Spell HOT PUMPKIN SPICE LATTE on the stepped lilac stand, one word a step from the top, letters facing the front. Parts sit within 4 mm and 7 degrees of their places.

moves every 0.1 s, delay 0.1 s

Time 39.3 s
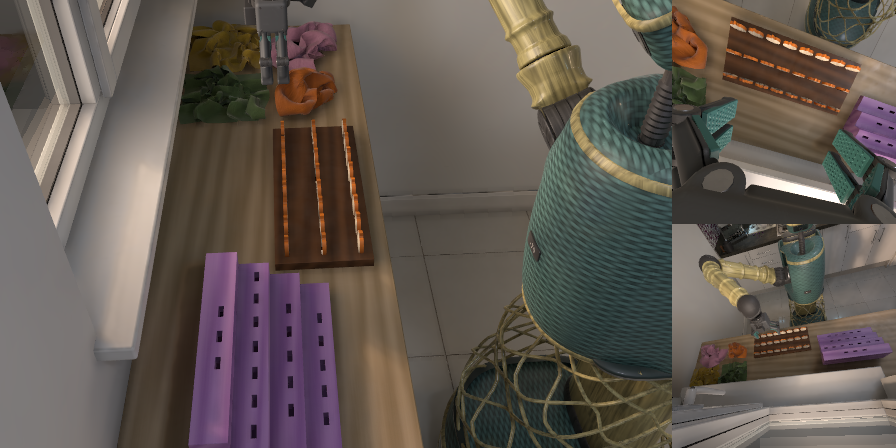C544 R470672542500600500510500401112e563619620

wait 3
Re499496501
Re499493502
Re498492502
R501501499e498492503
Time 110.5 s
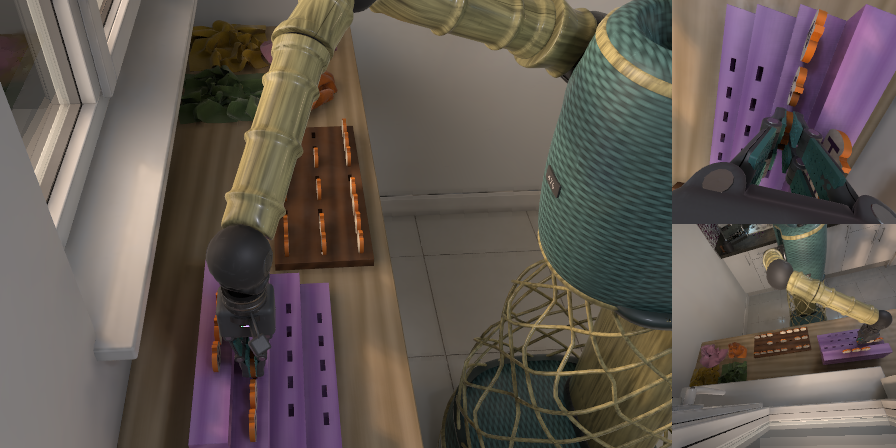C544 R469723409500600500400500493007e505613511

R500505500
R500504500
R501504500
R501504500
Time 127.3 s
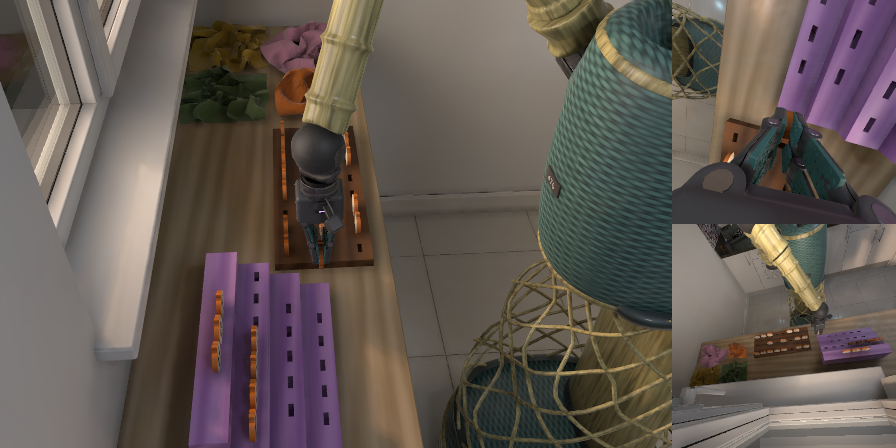C544 R492723468501600501400501492007e533568529

R468487457e489514484
R468487456
R469489457
R470492458e488519478
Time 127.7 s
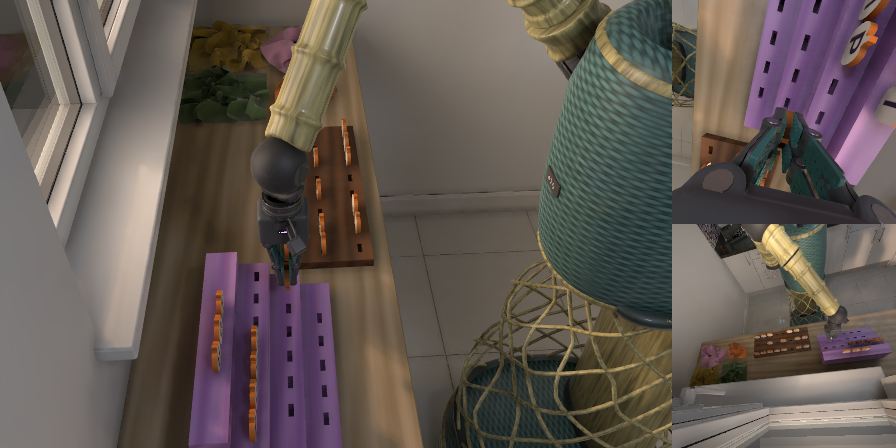C544 R478717450500600500400500493007e528574521

R472497462e487521479
R480505473
R488510484
R495510493
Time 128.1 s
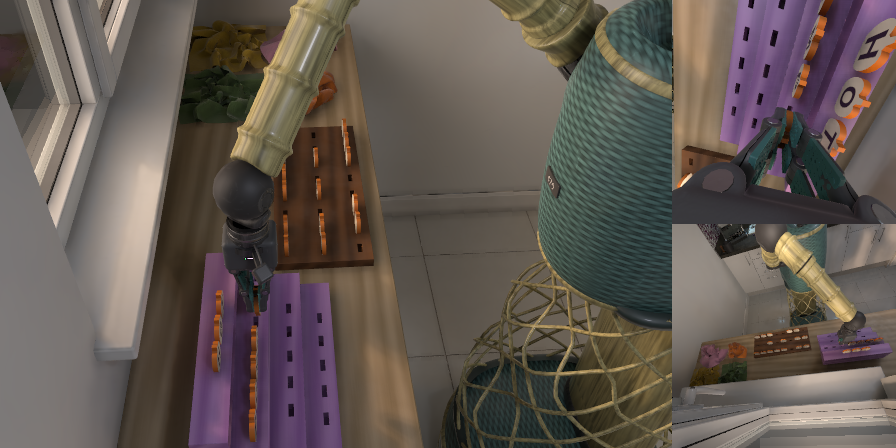C544 R468718436501600500400501493007e523583512

R499506498
hold
R501501501
hold
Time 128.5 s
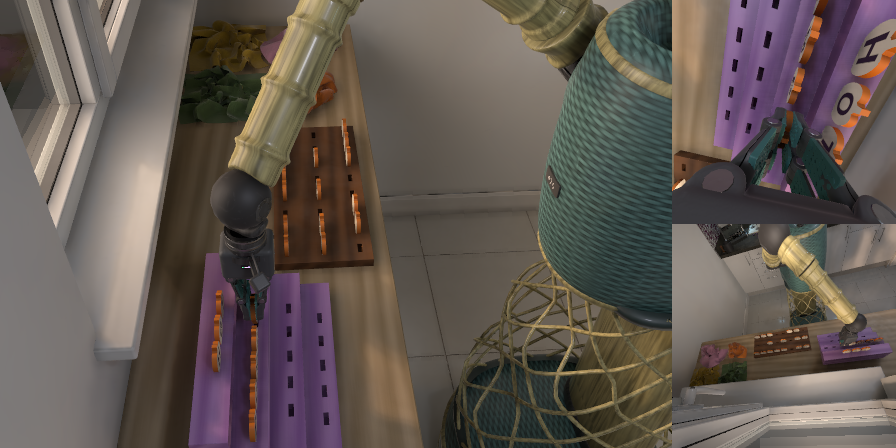C544 R467720435500600500400500493007e522585510

R500501500
hold
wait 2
R501501500
R501503501
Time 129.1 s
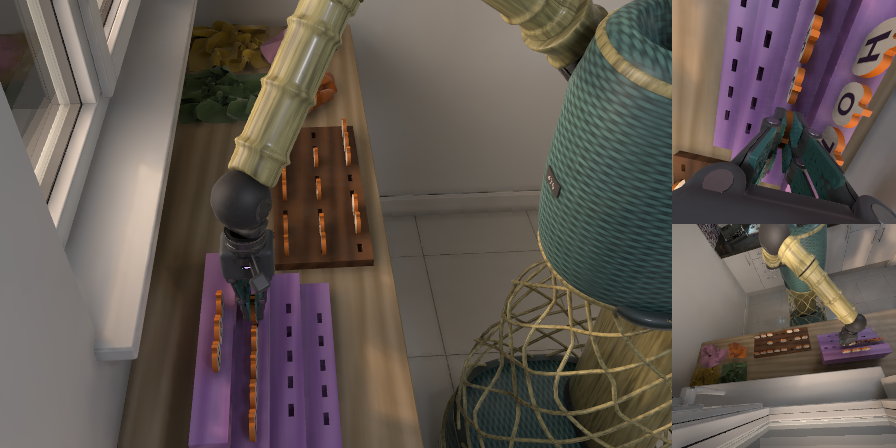C544 R467720435500600500400500493007e522585510

R501504501
R501505500
R500505500
R500505500
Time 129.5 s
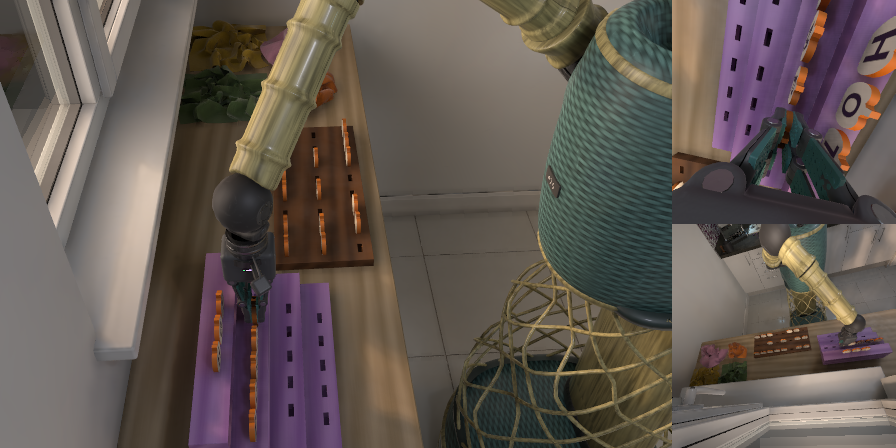C544 R467722435500600500400500493007e521586509

R500505500
R500505500
R500505500
R500504500
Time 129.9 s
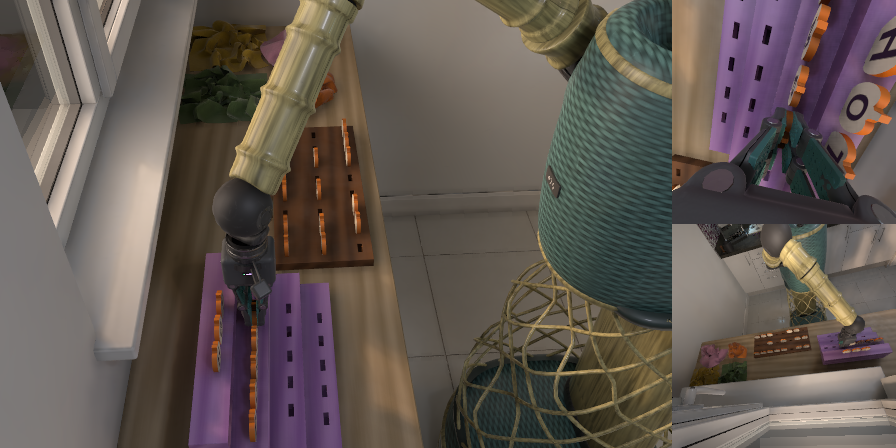C544 R467725435500600500400500493007e521587509

R500502500
hold
hold
R501501500500500500514
hold
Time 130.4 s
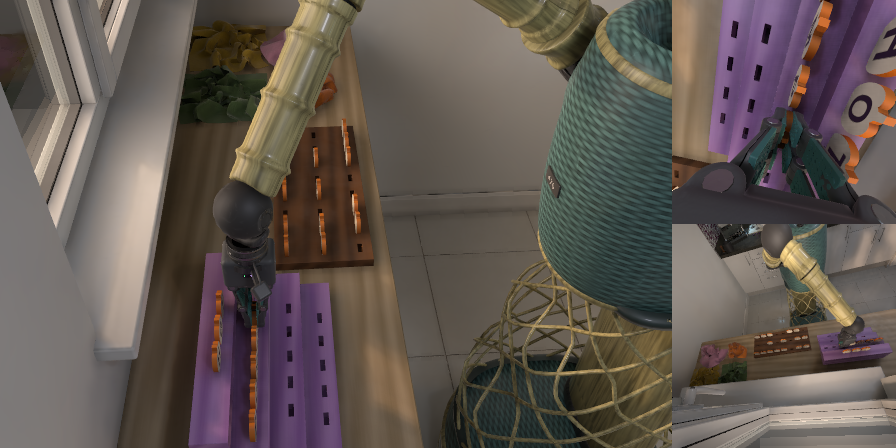C544 R467725435500600500400500493007e520588508

R500500500
hold
R500494500e499499505
R500485499
